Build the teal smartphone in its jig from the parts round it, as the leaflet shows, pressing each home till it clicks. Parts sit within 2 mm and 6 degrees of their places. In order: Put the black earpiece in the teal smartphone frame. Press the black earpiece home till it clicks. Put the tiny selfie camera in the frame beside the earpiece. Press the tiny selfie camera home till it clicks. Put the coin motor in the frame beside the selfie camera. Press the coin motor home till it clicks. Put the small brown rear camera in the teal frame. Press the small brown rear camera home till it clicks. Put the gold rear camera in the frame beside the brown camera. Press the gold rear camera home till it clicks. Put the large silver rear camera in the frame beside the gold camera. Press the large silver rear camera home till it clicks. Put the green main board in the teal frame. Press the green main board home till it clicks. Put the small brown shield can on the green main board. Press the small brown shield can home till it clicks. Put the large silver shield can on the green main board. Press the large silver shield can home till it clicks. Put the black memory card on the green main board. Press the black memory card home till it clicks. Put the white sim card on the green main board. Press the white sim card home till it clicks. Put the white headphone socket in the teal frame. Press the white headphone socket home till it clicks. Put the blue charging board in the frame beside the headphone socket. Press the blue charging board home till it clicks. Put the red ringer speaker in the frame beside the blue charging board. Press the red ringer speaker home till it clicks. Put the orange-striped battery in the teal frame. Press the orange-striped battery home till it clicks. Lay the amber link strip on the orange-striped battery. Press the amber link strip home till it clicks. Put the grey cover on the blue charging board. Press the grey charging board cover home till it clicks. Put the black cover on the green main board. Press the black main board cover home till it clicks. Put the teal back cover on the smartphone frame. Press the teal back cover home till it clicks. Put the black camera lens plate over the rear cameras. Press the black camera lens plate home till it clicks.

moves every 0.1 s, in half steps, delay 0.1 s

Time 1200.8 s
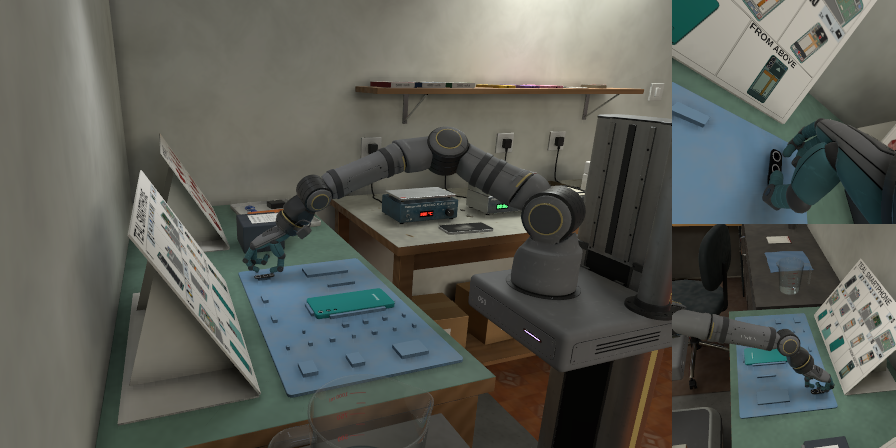C518 R463611502498600500401498515012t514522590i514557592m505537562e563543519

R501494501501602501500
R501494501501602501500
R503496500501598501500
R503498500503592500500e456560431
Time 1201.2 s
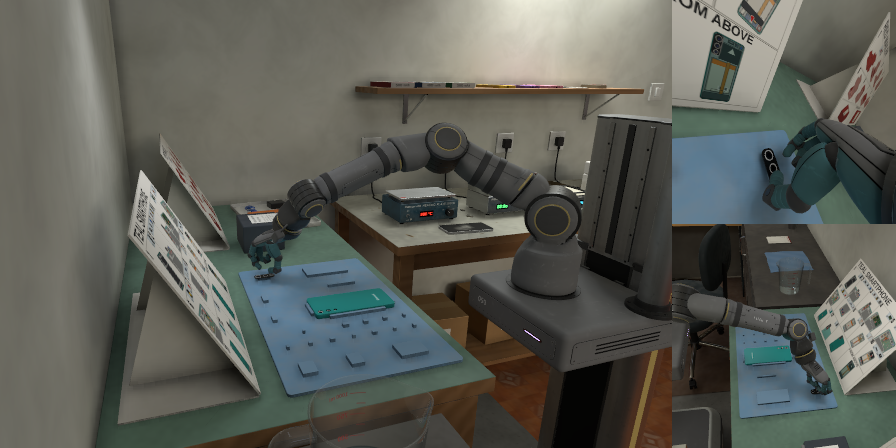C518 R463610503498600501424498565012t514522590i514557592m505537562e558541506

R504500499501578499500
R506502500501560499500
R506502500501540499500
hold
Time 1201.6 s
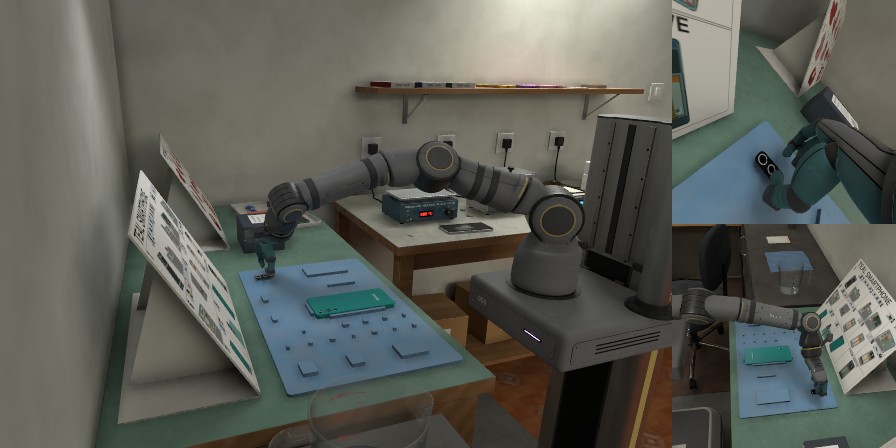C518 R463610503499600502461497592012t514522590i514557592m505537562e552550496

R501500499500510500500
hold
hold
hold
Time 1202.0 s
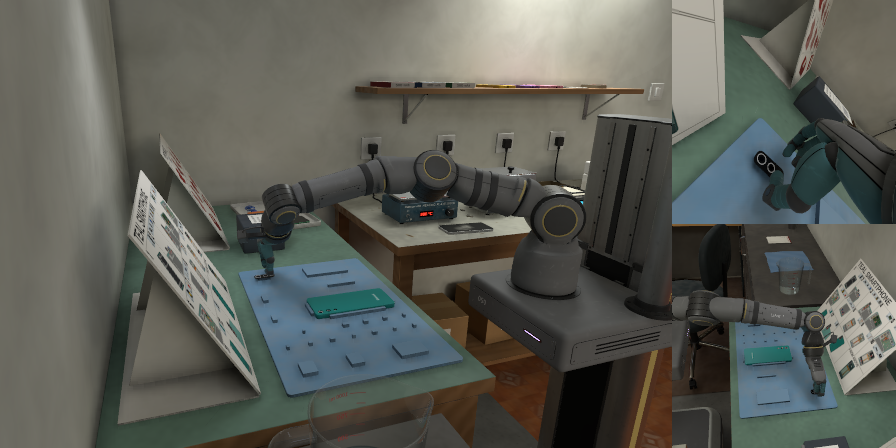C518 R464610503499600503470497595012t514522590i514557592m505537562e551553493

R497506500
R493514499
R493518499
R496518499
R499512501500498500500
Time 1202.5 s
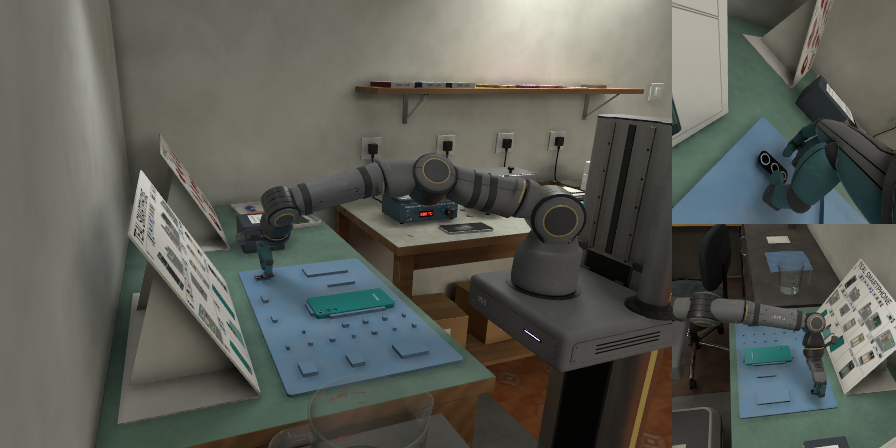C518 R463612502499600503470497595012t514522590i514557592m505537562e550555492

R500510500
hold
R500504500
hold
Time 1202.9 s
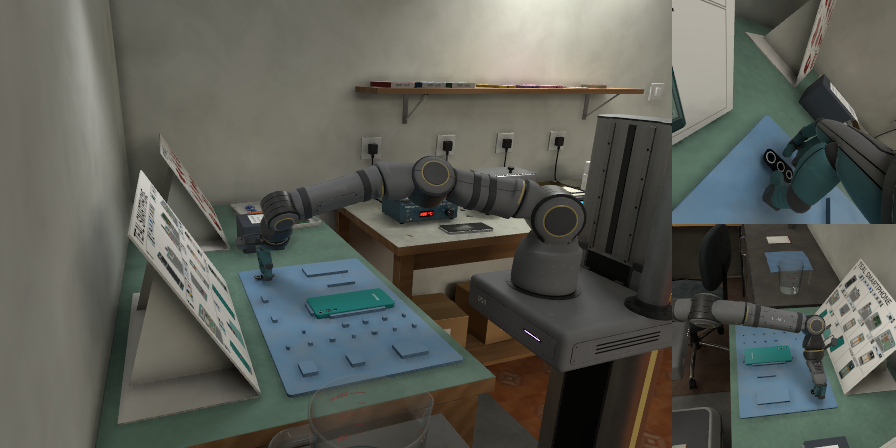C518 R463613502499600503469497595012t514522590i514557592m505537562e550556492

hold
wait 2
R500498500500502500500
hold
hold
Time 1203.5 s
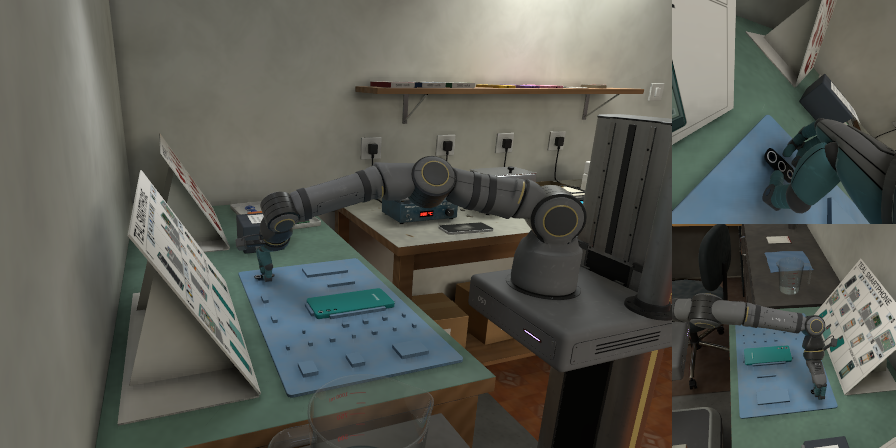C518 R463614502499600503469497595012t514522590i514557592m505537562e550556492

hold
hold
Rt500505500i500495500
hold
Ri500495500
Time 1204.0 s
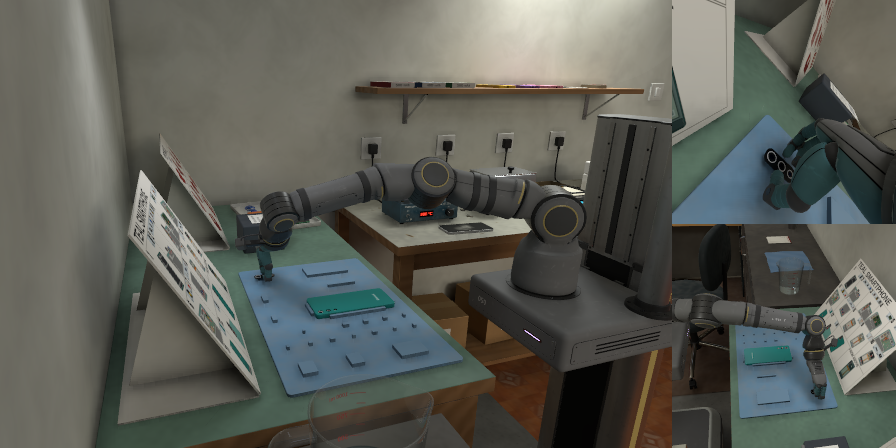C518 R463614502499600503470497595010t514524590i514555592m505537562e550556492

Ri501494500
Rt500498500i500498499
Rt501500499i501497498m500500498
Rm500500497
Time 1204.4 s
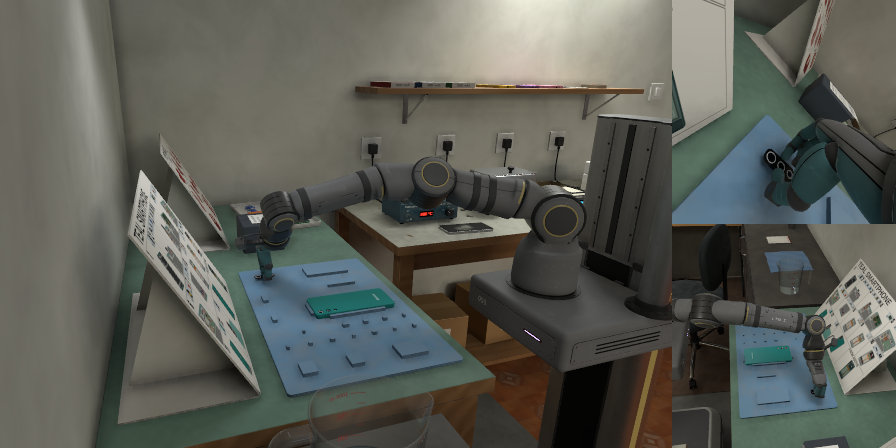C518 R463613502499600503470497595007t514524591i515552592m505537562e550556492

R501498501t501504499i501497499
R501496501m500500497
R500492503t500503499m500500497
R499490501i500497499
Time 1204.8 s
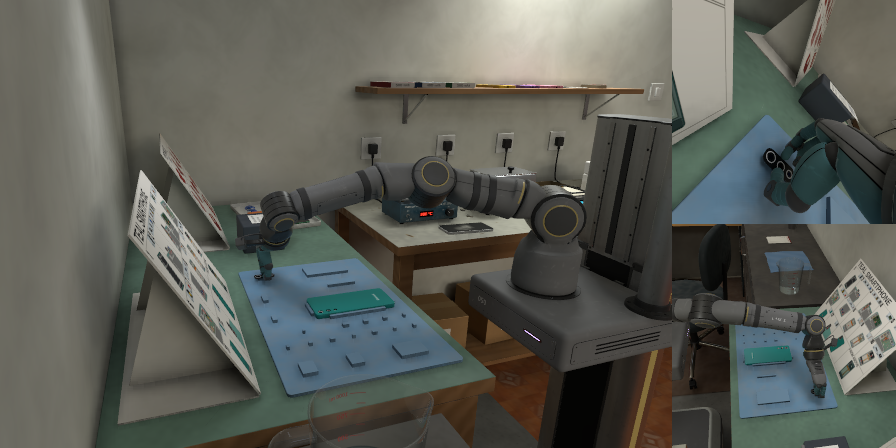C518 R463613502499600503470497595007t515525591i515552592m505537559e550556492

R500488500
R500488500
R500484500
R500486500
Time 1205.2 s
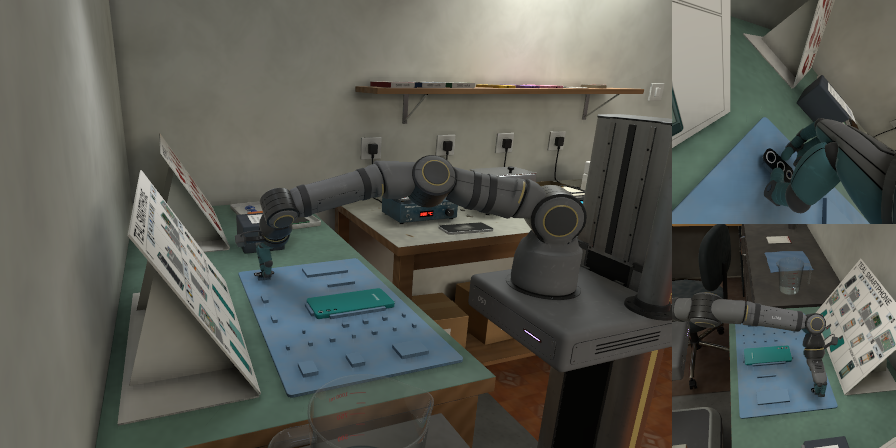C518 R463612502499600503470497595007t515525591i515551592m505537557e550555492

hold
hold
hold
hold
R511492489
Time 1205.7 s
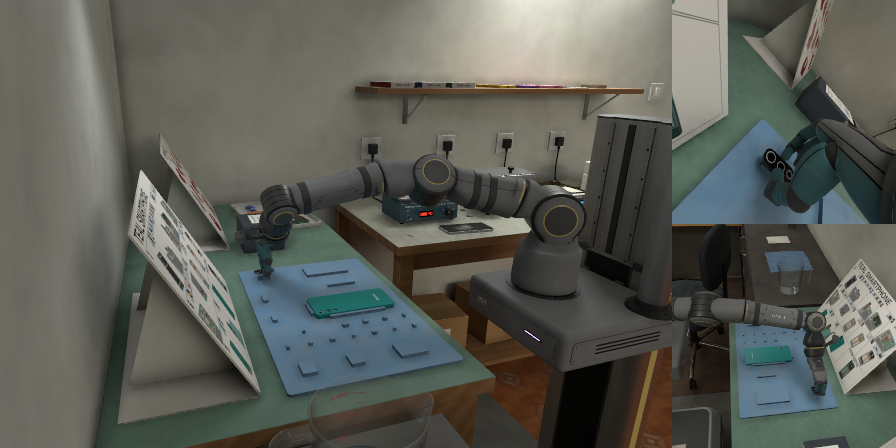C518 R463610502499600503470497595007t515525591i515551592m505537557e550555492

R525486472
R542484452
R555486436499500499500
R562490426
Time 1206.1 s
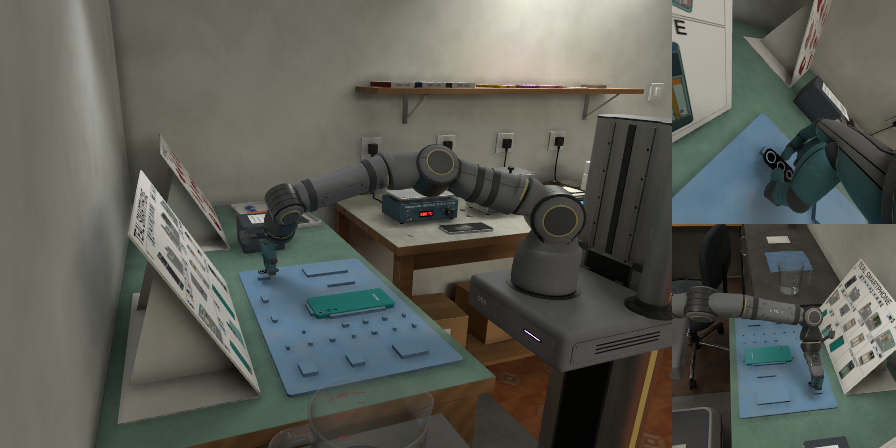C518 R467609497499600503470497595007t515525591i515551592m505537557e552550493

R568494424e523448503
R568498424499500499500
R568498424
R568500421
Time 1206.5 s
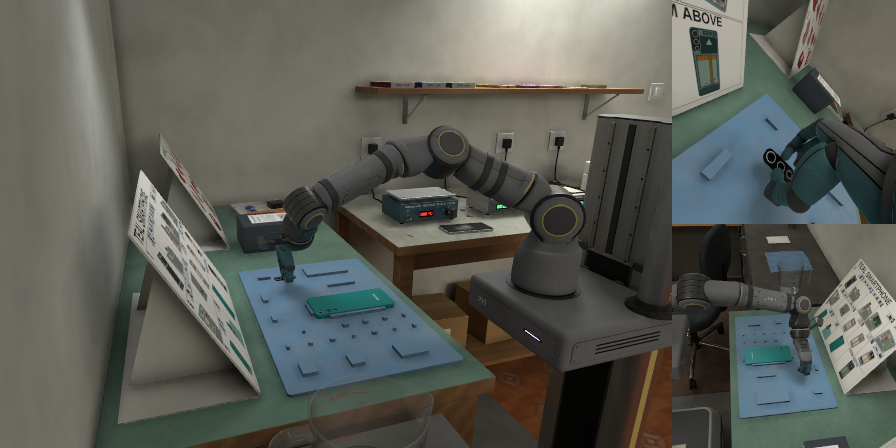C518 R477608485499600502470498595007t515525591i515551592m505537557e555540493

R568500421497500497500
R568500421
R566502422e514478483
R562506426e511486483
